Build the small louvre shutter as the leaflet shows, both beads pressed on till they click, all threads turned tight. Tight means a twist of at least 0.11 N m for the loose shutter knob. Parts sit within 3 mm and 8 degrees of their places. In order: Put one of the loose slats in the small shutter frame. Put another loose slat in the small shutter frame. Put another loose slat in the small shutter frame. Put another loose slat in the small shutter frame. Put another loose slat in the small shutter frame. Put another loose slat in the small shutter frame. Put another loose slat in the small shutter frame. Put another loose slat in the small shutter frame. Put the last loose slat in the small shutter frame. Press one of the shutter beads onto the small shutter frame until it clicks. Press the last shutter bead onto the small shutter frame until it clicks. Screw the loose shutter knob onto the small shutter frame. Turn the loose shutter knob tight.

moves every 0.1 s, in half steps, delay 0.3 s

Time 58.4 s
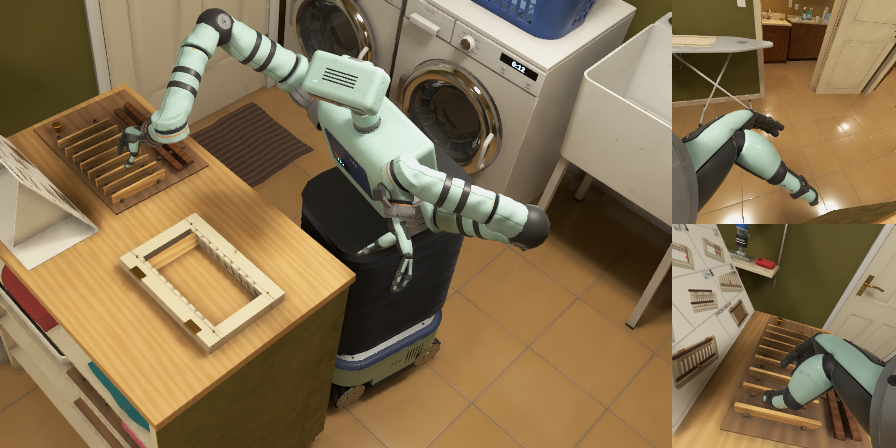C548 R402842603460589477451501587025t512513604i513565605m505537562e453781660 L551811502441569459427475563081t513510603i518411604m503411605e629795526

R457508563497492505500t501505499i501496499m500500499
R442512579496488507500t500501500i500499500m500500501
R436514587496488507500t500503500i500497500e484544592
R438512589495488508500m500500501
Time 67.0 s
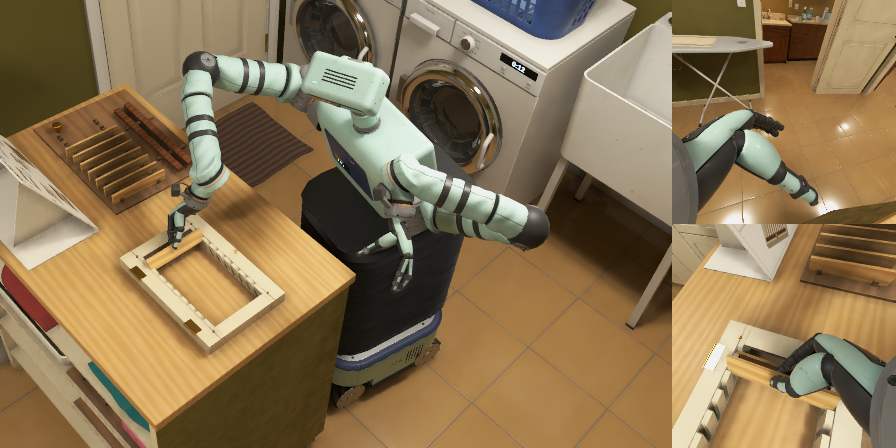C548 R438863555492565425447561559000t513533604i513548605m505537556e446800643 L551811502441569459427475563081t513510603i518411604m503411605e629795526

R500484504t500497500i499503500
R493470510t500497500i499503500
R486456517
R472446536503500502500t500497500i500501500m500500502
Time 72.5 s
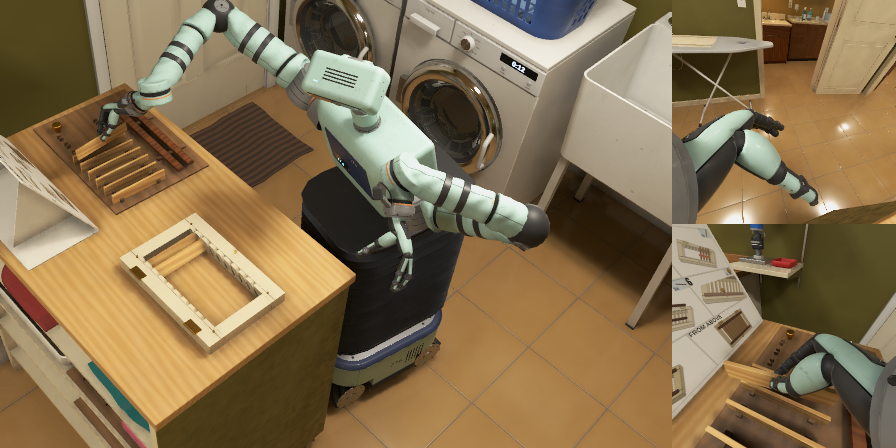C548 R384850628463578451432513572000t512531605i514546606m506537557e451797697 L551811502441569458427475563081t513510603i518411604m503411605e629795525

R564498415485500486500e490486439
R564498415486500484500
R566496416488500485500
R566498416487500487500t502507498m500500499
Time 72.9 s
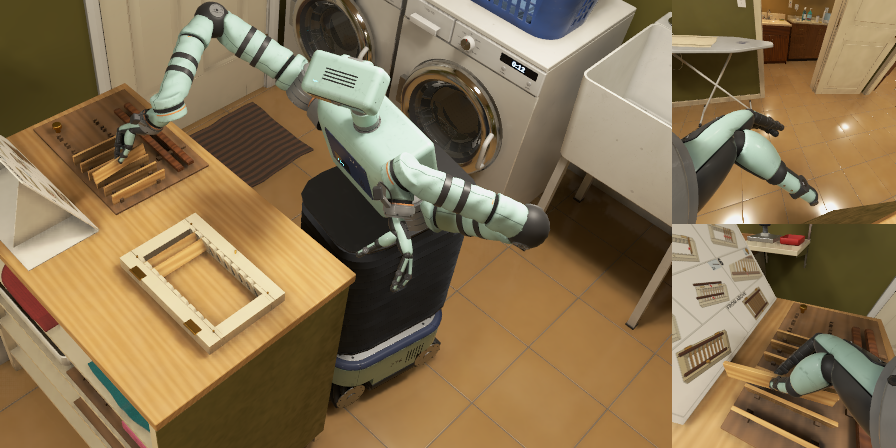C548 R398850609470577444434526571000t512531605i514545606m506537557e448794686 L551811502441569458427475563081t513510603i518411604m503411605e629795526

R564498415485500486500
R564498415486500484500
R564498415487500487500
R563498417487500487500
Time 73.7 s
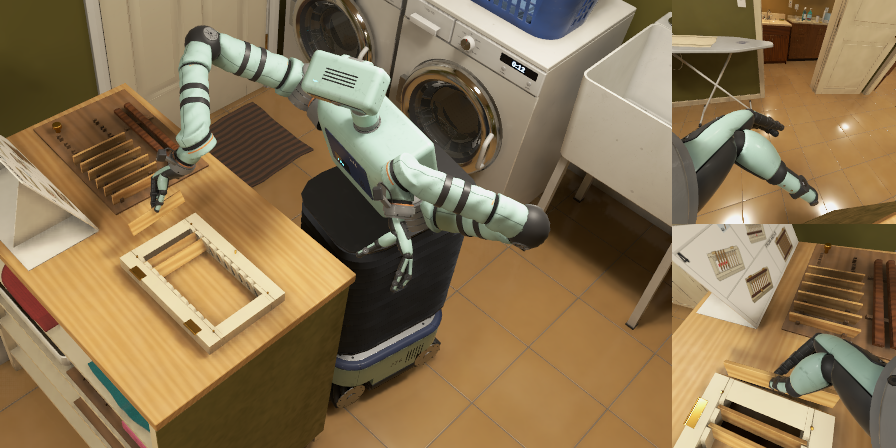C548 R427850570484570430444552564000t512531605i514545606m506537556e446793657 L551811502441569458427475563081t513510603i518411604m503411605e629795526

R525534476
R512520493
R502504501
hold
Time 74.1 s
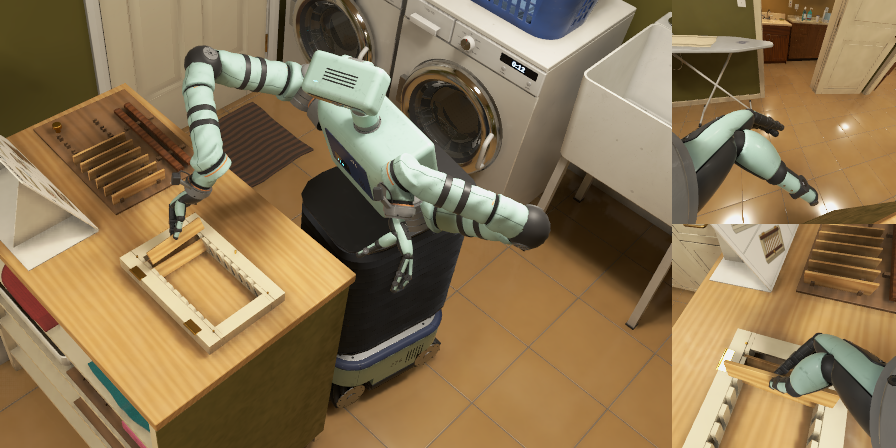C548 R439855554489566426449561561000t512531605i514545606m506537556e447797643 L551811502441569459427475563081t513510603i518411604m503411605e629795526

hold
hold
hold
R500498504
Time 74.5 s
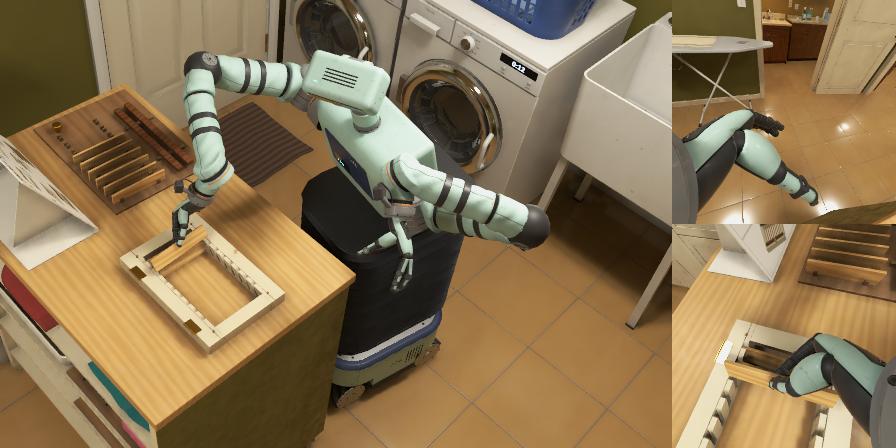C548 R440858552490566425449561561000t512531605i514545606m506537556e447799641 L551811502441569459427475563081t513510603i518411604m503411605e629795526

hold
R500496504
hold
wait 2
R501498503494502498500
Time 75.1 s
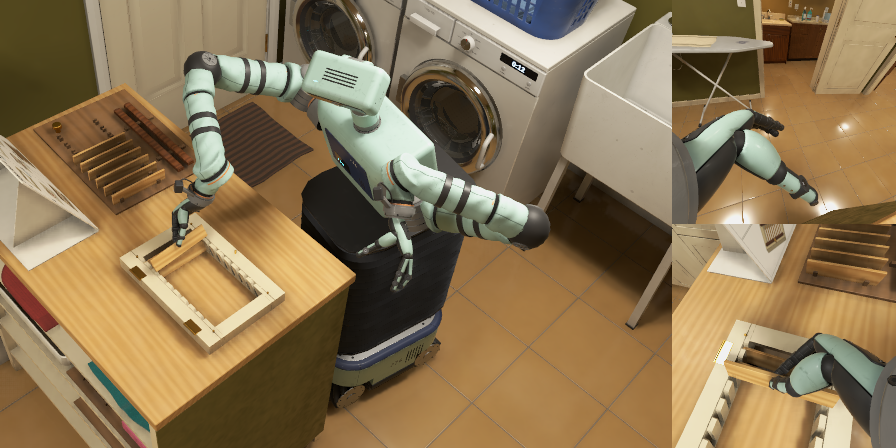C548 R440858553490566425449561561000t512531605i514545606m506537556e447799641 L551811502441569459427475563081t513510603i518411604m503411605e629795526

R502500504488504497500
R501500506486506496500
R500502504488506497500
R503504502e499504497
R507506497
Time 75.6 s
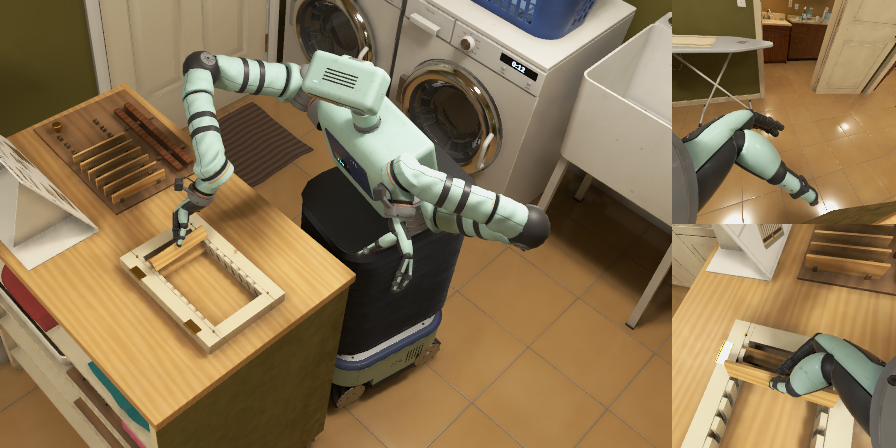C548 R440858553489561422451565558000t512531605i514545606m506537556e446800643 L551811502441569459427475563081t513510603i518411604m503411605e629795526

R508508495
R507508497498500499500
R504504498
R502502501
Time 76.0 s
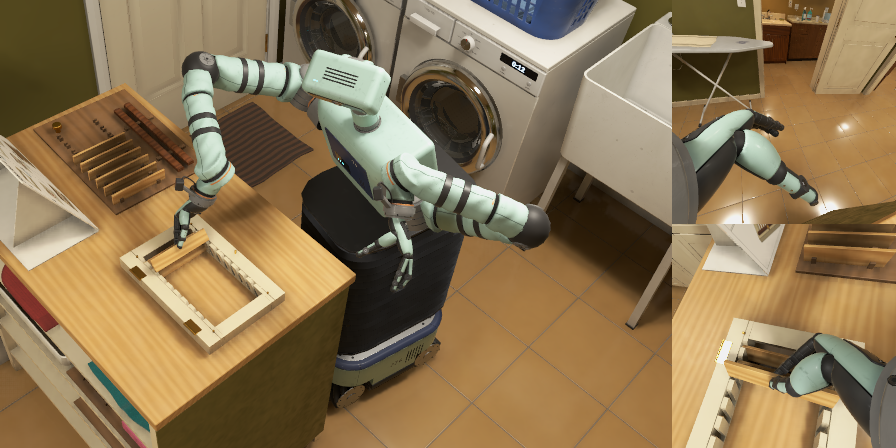C548 R441860552488558420453568556000t512531605i514545606m506537556e446801643 L551811502441569459427475563081t513510603i518411604m503411605e629795526

R500504504
R498504506
R501504503
R503504499
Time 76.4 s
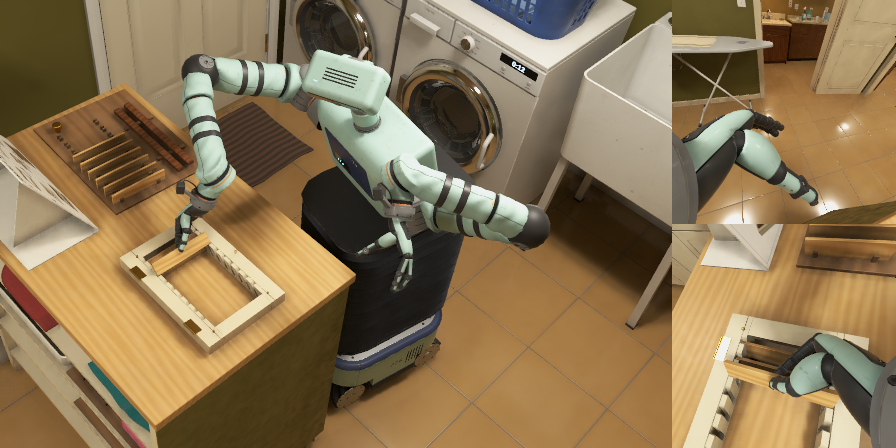C548 R442861551488558419453568556000t512531605i514545606m506537556e446802642 L551811502441569459427475563081t513510603i518411604m503411605e629795526

R506502499
R506500499
hold
R502496501
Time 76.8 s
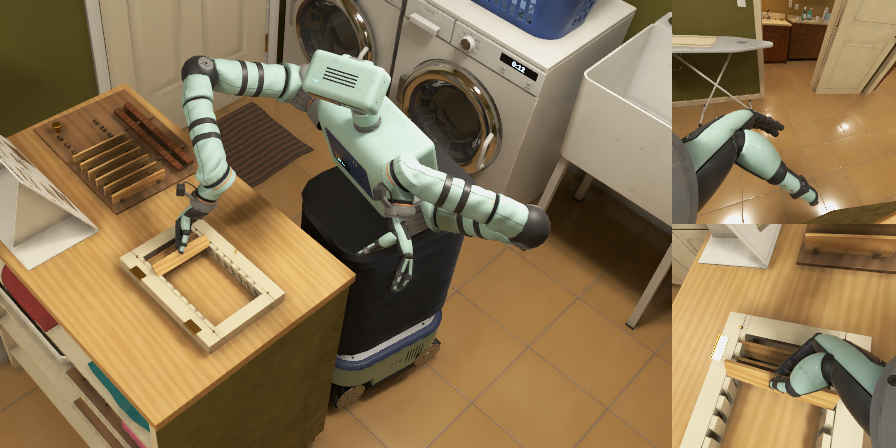C548 R442863551488558419453569556000t513531605i514545606m506537556e445803642 L551811502441569459427475563081t513510603i518411604m503411605e629795526

hold
hold
R502494501504500505500t501506498i501495498
R503492499509500508500t500502499i500498499
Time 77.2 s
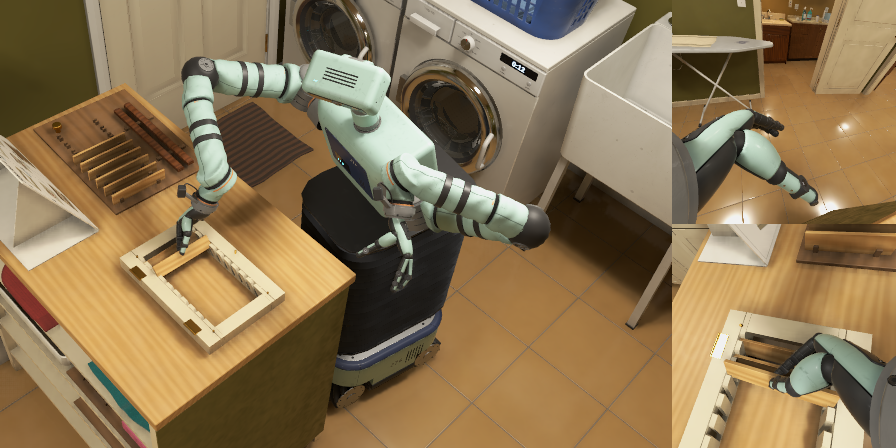C548 R442863551488558419453568556000t513531605i514545606m506537556e446803641 L551811502441569459427475563081t513510603i518411604m503411605e629795526

R504492500t500499500i500501500
R503492502t500498500i500501500
R500490504t501498500i500502500
R497484505t501497500i500502500
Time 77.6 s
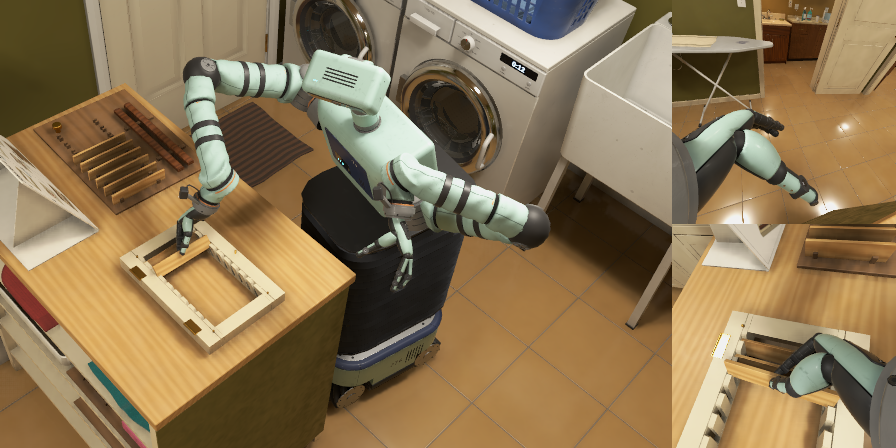C548 R443863550486561422451565559000t512531605i513546606m506537556e447802639 L551811502441569459427475563081t513510603i518411604m503411605e629795526

R495472508t500495500i499506500m500500501
R489458517502500501500t500495500i499506500m500500502
R474446536504498505500t500497500
R461444553506498506500m500500502
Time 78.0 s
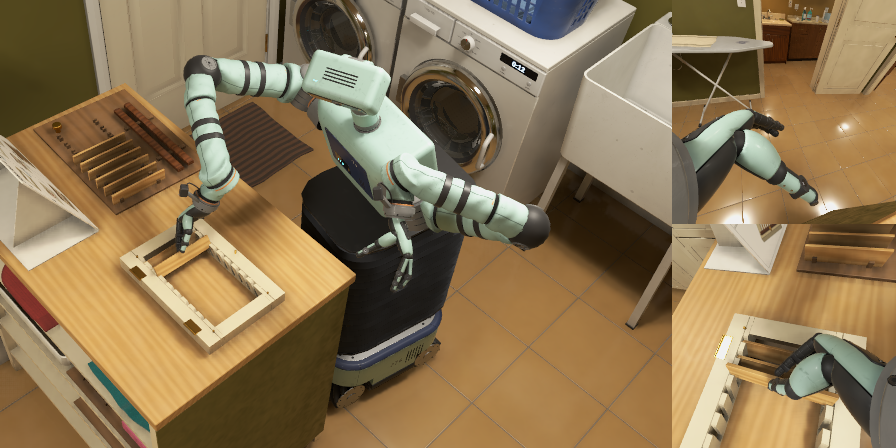C548 R442860551486561422451564559002t513528605i513548606m506537556e447800640 L551811502441569459427475563081t513510603i518411604m503411605e629795526

R448462569509500508500m500500502
R442482579514500511500
R441492584515498514500m500500502
R441498584515498514500i500500499
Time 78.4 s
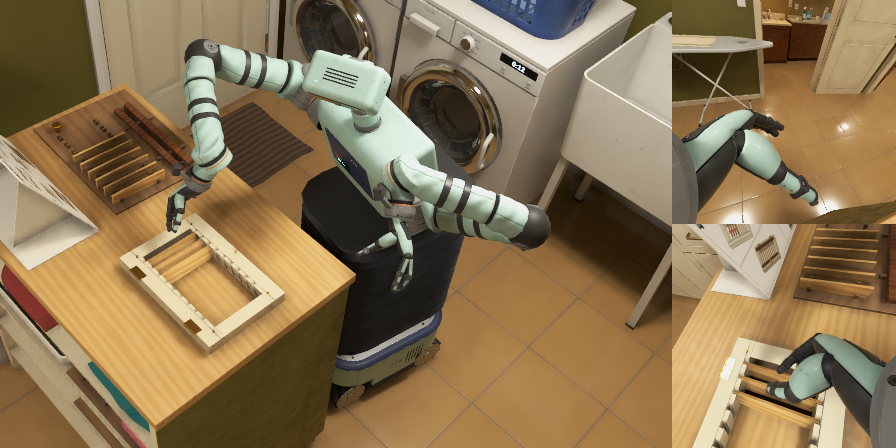C548 R435850559485563424448561560008t513525605i513554606m506537558e447795648 L551811502441569459427475563081t513510603i518411604m503411605e629795526

R441498584515500514500m500500502
R443496585516500513500t500501500
R443498585516500513500m499500502
R441498584515500514500
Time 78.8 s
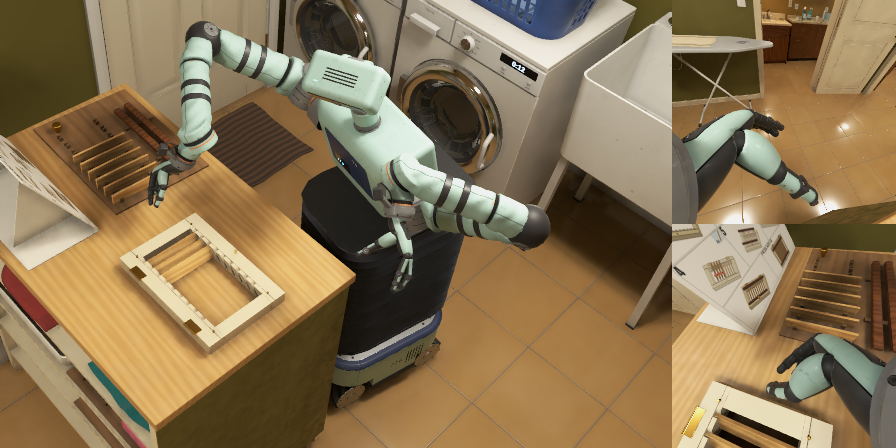C548 R422849577479569430442548565008t513524605i513554605m506537560e446792662 L551811502441569459427475563081t513510603i518411604m503411605e629795526

R441498584515498514500
R442498582515498514500
R442498582515500514500e511500545
R442496582515500514500e511504545
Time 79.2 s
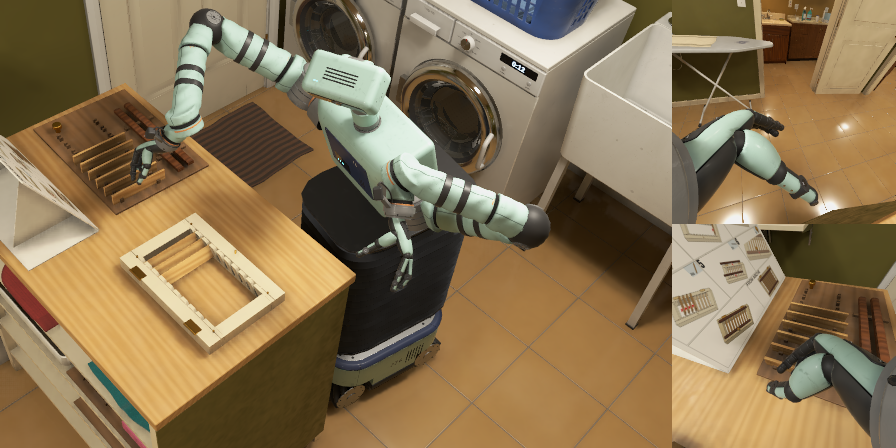C548 R409849596472574438437535569007t513525605i513554605m505536562e447792676 L551811502441569459427475563081t513510603i518411604m503411605e629795526

R442496582515500514500e508514546
R443498585515500514500e509514541
R444500583515500514500
R443504580515500514500
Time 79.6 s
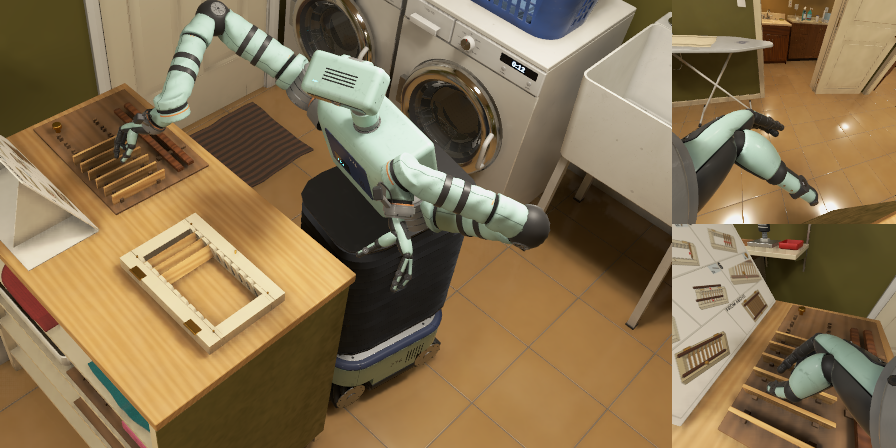C548 R396850614466577446433520572007t513525605i513554605m505537562e449793688 L551811502441569459427475563081t513510603i518411604m503411605e629795526

R448522573513500513500
R458540561511498512500
R476546537
R493540515
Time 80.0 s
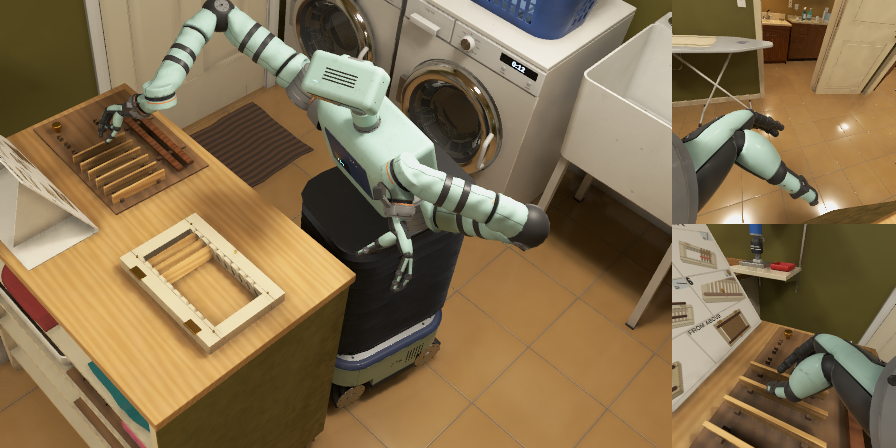C548 R382851632458578454431506573007t513525605i513554605m505537562e451796698 L551811503441569459427475563081t513510603i518411604m503411605e629795526

R502522501
hold
hold
R503496502
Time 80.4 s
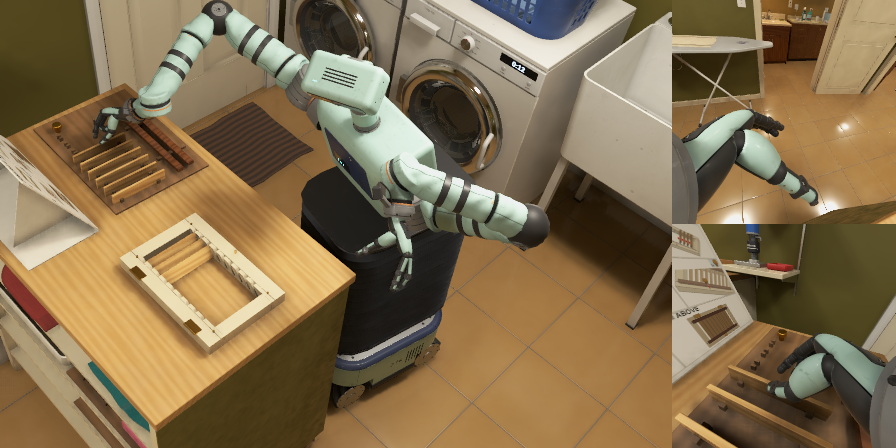C548 R378861639455579457431500572007t513525605i513554605m505537562e451801700 L550811503441569459427475563081t513510603i518411604m503411605e629795526

R502500501t500504500i500498501
R500514500t500506500i501496501
R500524500503500499500t500506500i501495500
R500516500t500506500i501493500
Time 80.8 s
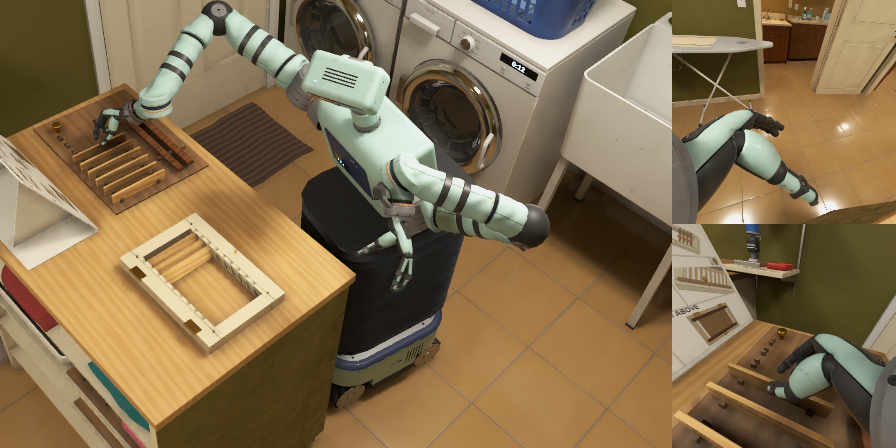C548 R378861639455578457431500572007t513525605i513554605m505537562e451801700 L551811503441569458427475563081t513510603i518411604m503411605e629795526

Rt500506500i501493500
R502498504t499506500i500494500
Rt500504498i500495498
Rt500507497i501492497m501500498
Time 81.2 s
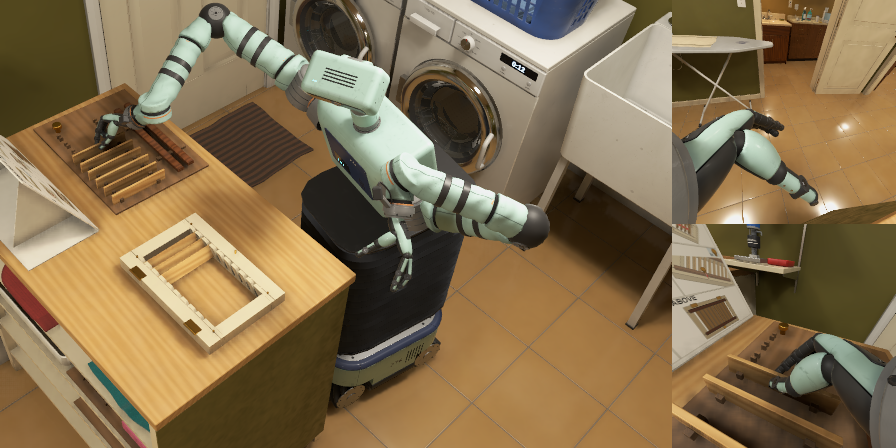C548 R377865639456579458431499572000t513532605i514549606m505537562e449802699 L550811502441569459427475563081t513510603i518411604m503411605e629795526

R502494501i501493497m501500497
R502474501
R504450498i501494498m500500497
R513430484497500498500e509474497
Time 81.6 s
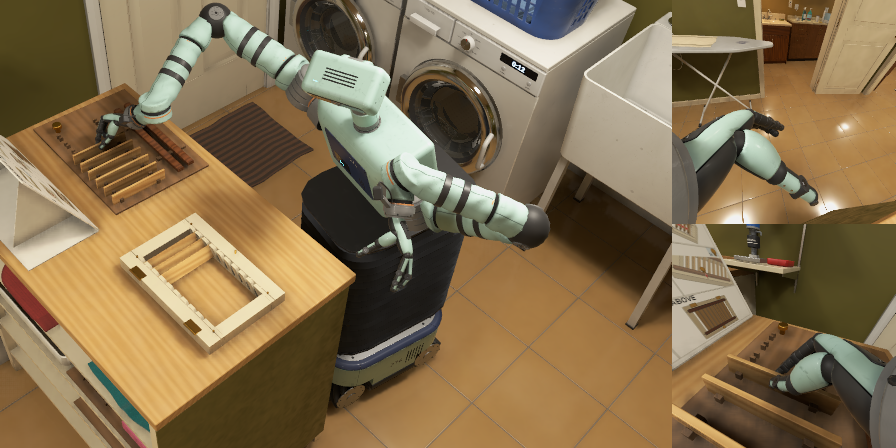C548 R378865639456579458431499572000t513532605i514547606m505537562e449802699 L551811502441569459427475563081t513510603i518411604m503411605e629795526

R526426467494502494500
R544448443491502492500m500500498
R557478423489502488500
R561494416487502487500
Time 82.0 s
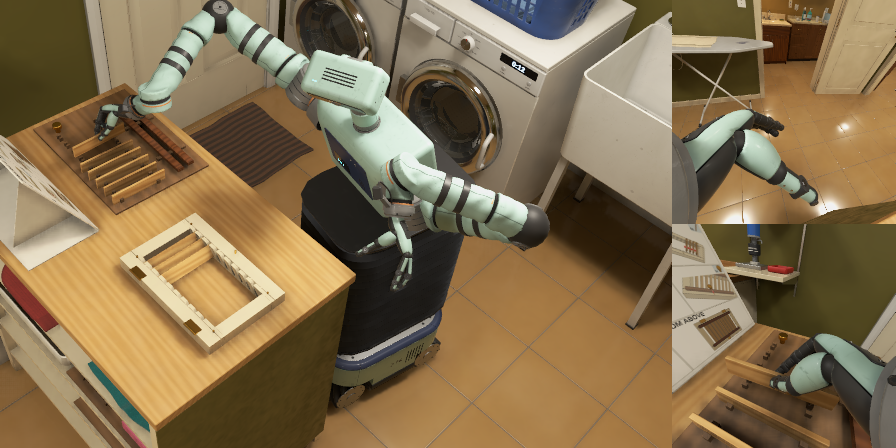C548 R379854637457579457431502572000t512533605i513547606m505537558e451799700 L551811503441569458427475563081t513510603i518411604m503411605e629795526

R563498417485500486500
R563496417486500484500
R563496417486500484500
R563498417485500486500e491486437
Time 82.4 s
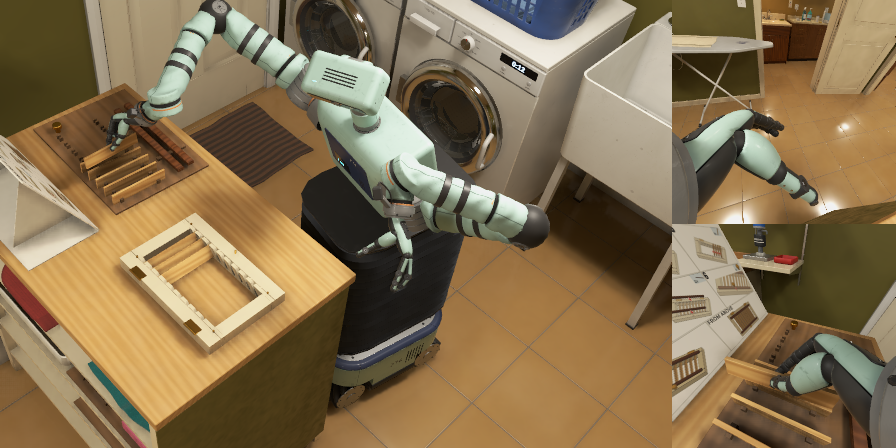C548 R391850620463578451433514573000t512533605i513547606m506537557e450794693 L550811502441569458427475563081t513510603i518411604m503411605e629795526

R563498417485502486500
R564498415485500486500
R563500417485500486500
R562498419485500486500
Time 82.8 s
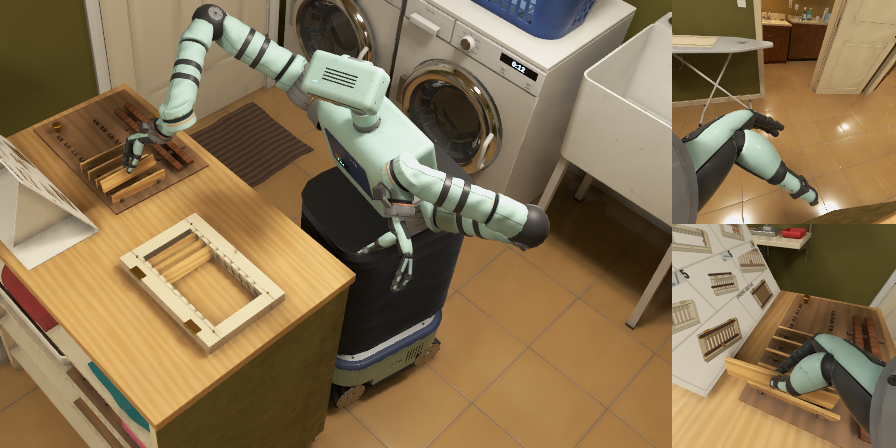C548 R405850601471576443436529571000t512533605i513547606m506537557e448791681 L551811502441569458427475563081t513510603i518411604m503411605e629795526

R562498419486500484500
R562498419486502484500
R563498417485502486500
R563498417485500486500
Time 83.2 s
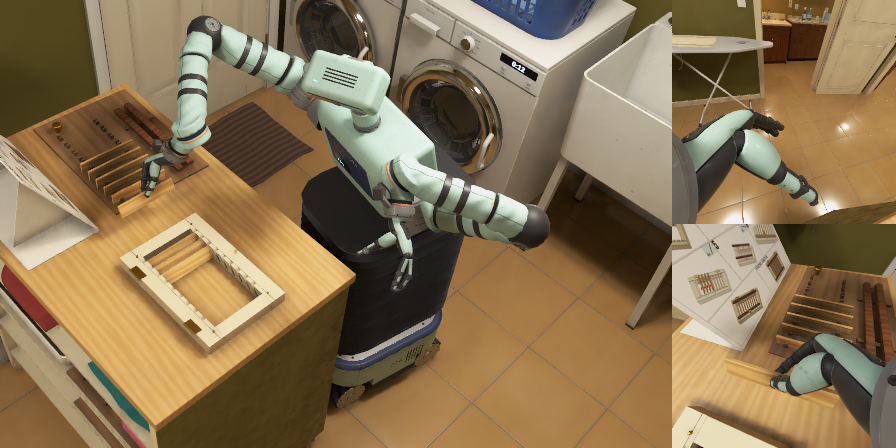C548 R419850581478573435440543568000t512533605i513547606m506537557e446791667 L551811502441569459427475563081t513510603i518411604m503411605e629795526

R562500419486500489500
R562510423486500489500
R557524430488500490500
R540532452493500493500
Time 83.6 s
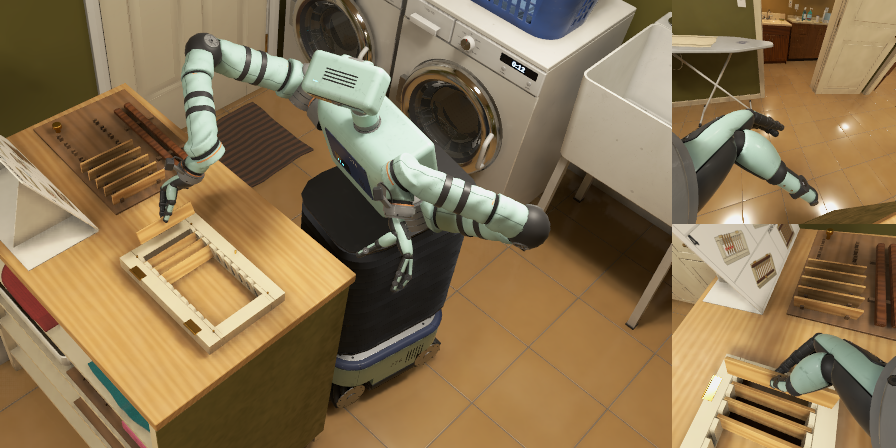C548 R433850562485568428447556564000t512533605i513547606m506537557e447793652 L551811502441569459427475563081t513510603i518411604m503411605e629795526

R522532476t502506498m500500499
R512520493
hold
hold
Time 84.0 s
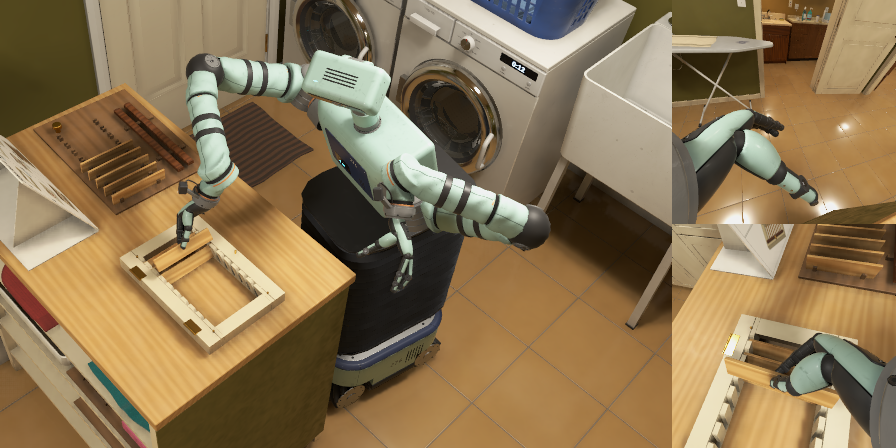C548 R444857548489565424451563561000t512533605i513547606m506537557e449798638 L551811502441569459427475563081t513510603i518411604m503411605e629795526

hold
R504502498501496506500
R506506494503494509500
R509506494503494507500
R508506495
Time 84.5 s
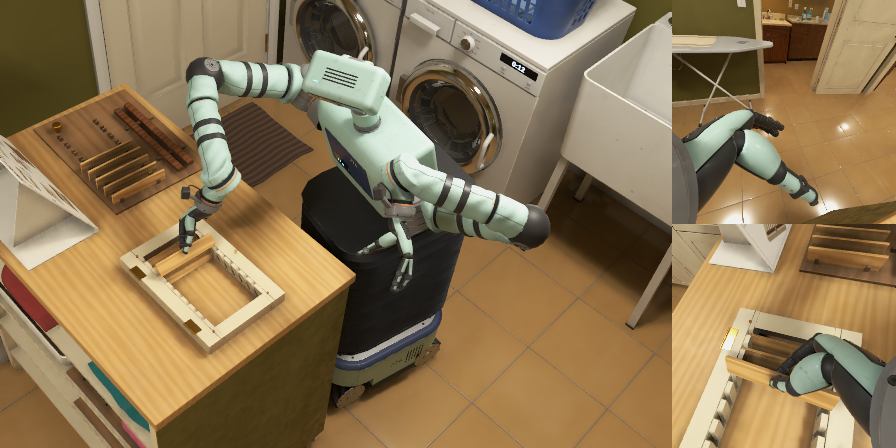C548 R445858548489564424451563560000t513533605i513547606m506537556e449800636 L551811502441569459427475563081t513510603i518411604m503411605e629795526

R506506499500500500500
R503502502
R500502504
R497504505
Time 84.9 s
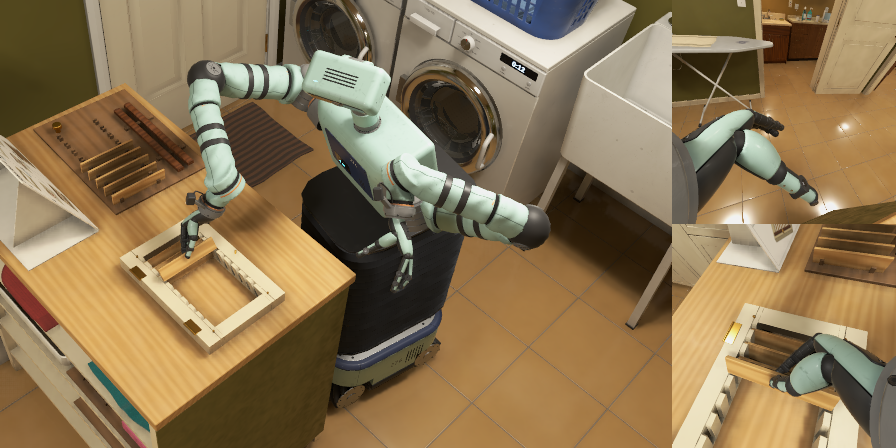C548 R446861546489565425446559559000t513533605i513547606m506537556e450800634 L551811502441569459427475563081t513510603i518411604m503411605e629795526

R500504504
R503502499
R507502497
R507500497
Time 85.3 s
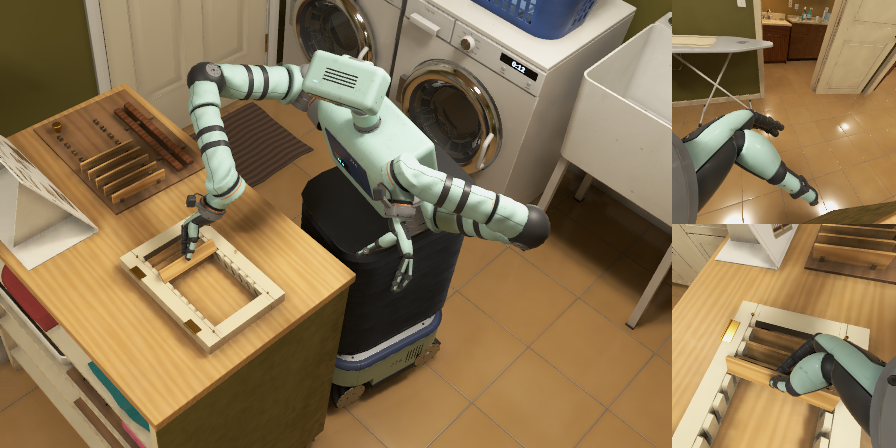C548 R446862546489565425446559560000t513533605i513547606m506537556e450801633 L551811502441569459427475563081t513510603i518411604m503411605e629795526

hold
hold
hold
R501496503498498496500t500503499i500497499
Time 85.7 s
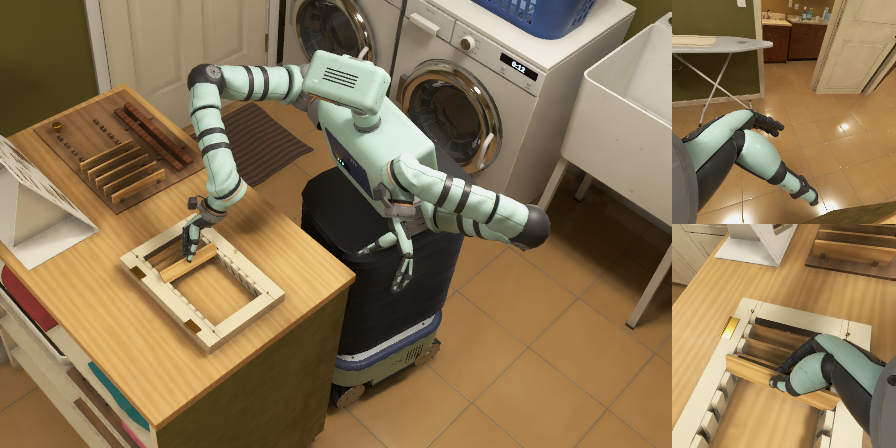C548 R447863545489565425446559560000t513533605i513547606m506537556e450801632 L551811502441569459427475563081t513510603i518411604m503411605e629795526

R499494502497496493500t499500500i500499500
R499494502t500499500i500501500
R502492501t501498500i500502500
R502490501t501498500i500502500
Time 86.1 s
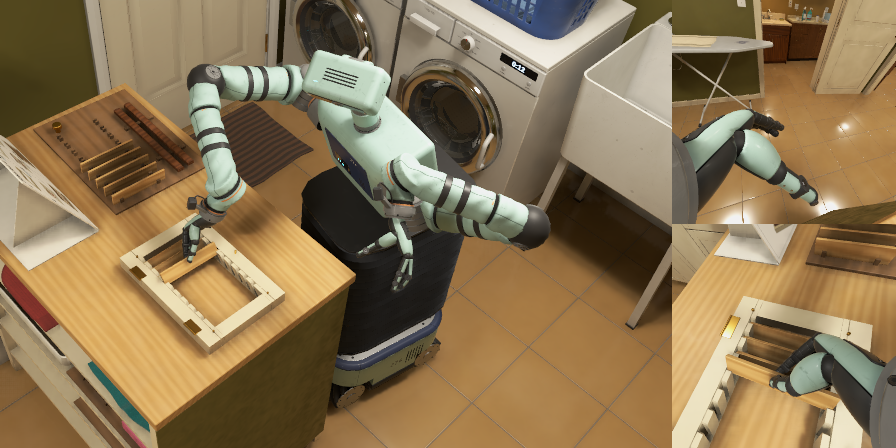C548 R447863545491565424447561559000t513532605i513547606m506537556e450802633 L551811502441569459427475563081t513510603i518411604m503411605e629795526

R500484504t501497500i500503500
R492470512t500494500i499505500m500500502
R485454519m500501503
R470444540503500502500m500501503
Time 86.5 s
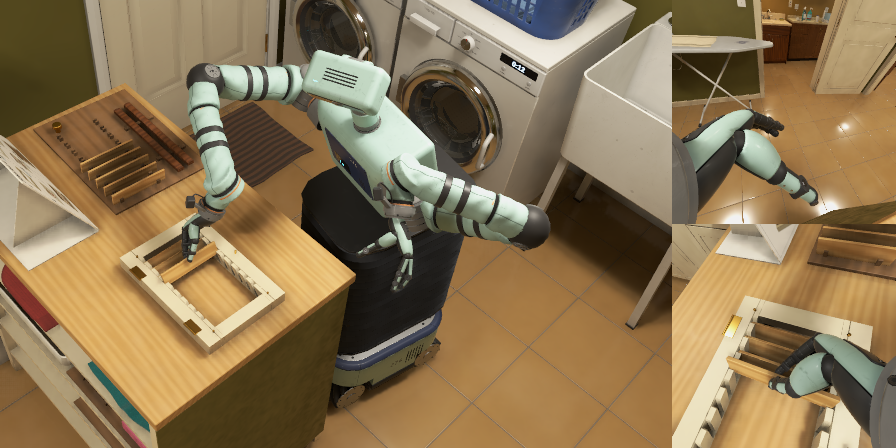C548 R447862545492565424447562558000t513530605i513550606m506537556e450801633 L551811502441569459427475563081t513510603i518411604m503411605e629795526

R454446563507500507500m500501503
R445464578511500512500i500500499
R439486587515500514500
R437496590515500514500m500500501
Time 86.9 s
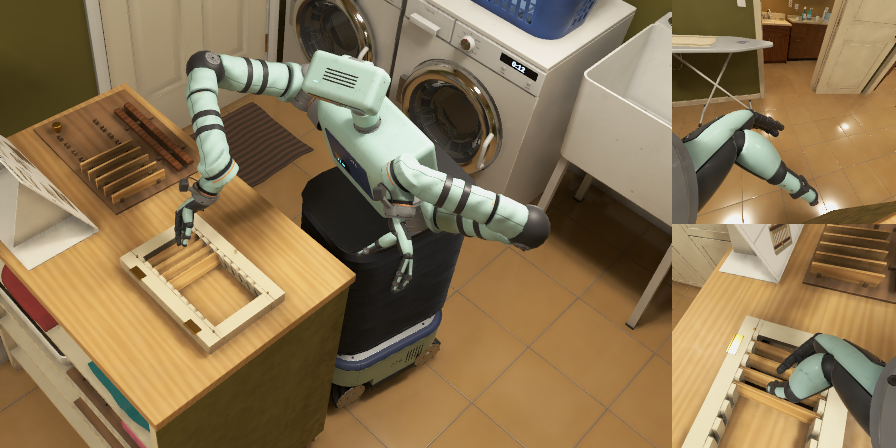C548 R442852551491566425446560559008t513525605i513554606m506538559e449797639 L551811502441569459427475563081t513510603i518411604m503411605e629795526

R436498592514500516500e497484564
R438498593514502516500
R439498591515502517500m500499501
R437498590515500517500
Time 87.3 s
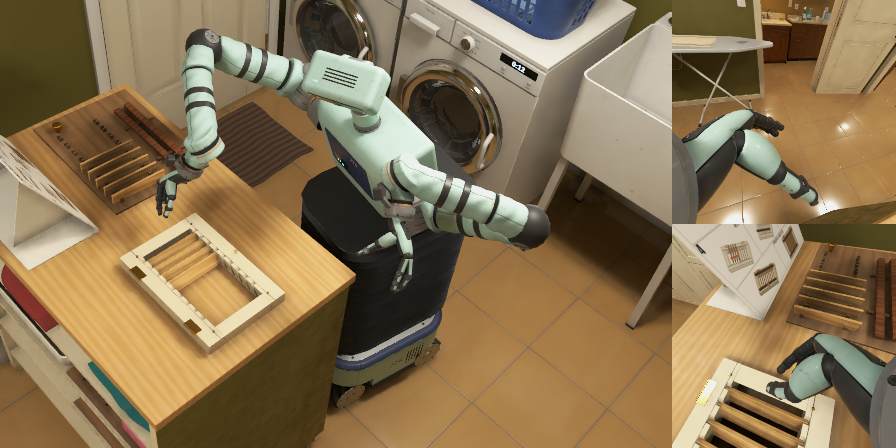C548 R428849570484571432440548564008t513525605i513553605m506538561e447792654 L551811502441569459427475563081t513510603i518411604m503411605e629795526

R437498590516500515500
R437498590515500514500m500500501
R439500591514500516500
R439498591515502517500
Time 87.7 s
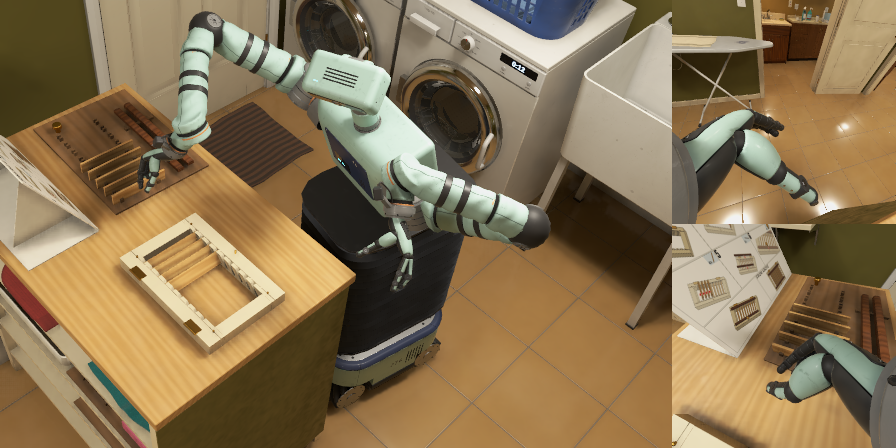C548 R414850590475575439435533568008t513525605i513554605m506537562e447790669 L551811502441569459427475563081t513510603i518411604m503411605e629795526

R439498591515502517500
R438500589514500516500
R439504587514500516500
R444520583514502516500
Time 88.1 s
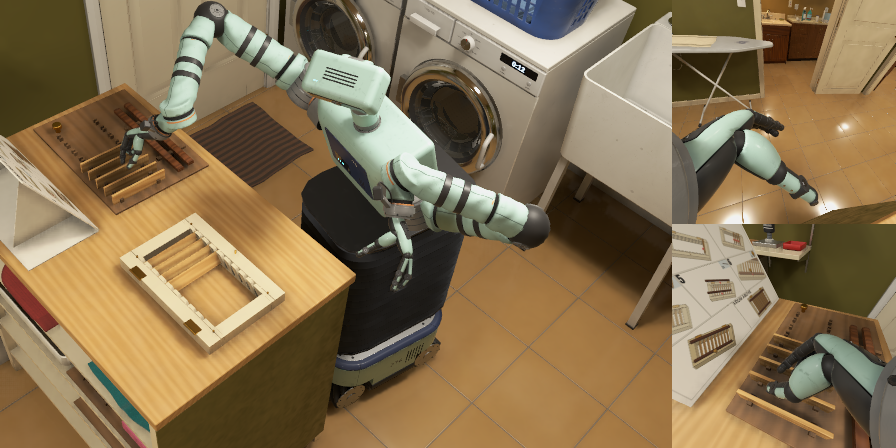C548 R400850610466578448432518571008t513525605i513554605m506537562e448791684 L551811502441569459427475563081t513510603i518411604m503411605e629795526

R452538571510502514500e502518523
R471546545506500509500e495516504
R489544517e490516493
R501524503
